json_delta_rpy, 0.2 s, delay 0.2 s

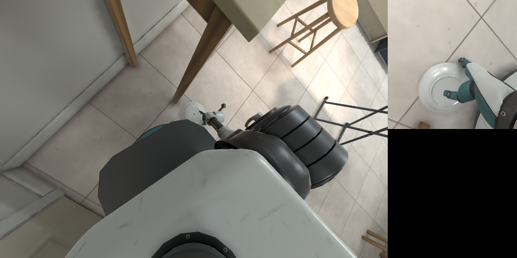R 194 -386 67, 64 24 -73, -68 -25 -69, 96, tips 20 28 125, 26 140 100, -3 140 111, -17 142 101, -34 117 93. Base. Head -35 65. Camera 250 -38 1015, -13 -24 -96, -50 -82 27

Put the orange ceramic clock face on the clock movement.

{"arm": {"position": {"x": 11.4, "y": 8.5, "z": 0.4}, "grip": 0.99}}
